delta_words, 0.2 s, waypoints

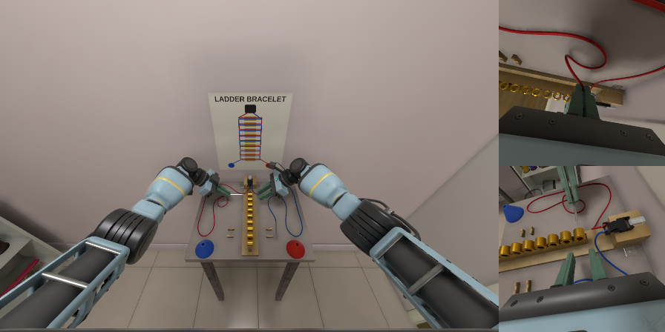R 52 567 480, -71 70 0, 0 0 100, 26. L -99 568 483, 70 71 0, 0 0 100, 3. Base. Head 0 40. Camera 621, 0 64 77, 100 0 0

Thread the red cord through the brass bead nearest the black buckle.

R left 5 near 1 L right 10 up 1 away 1 tipaway 0 close 3 B500500500
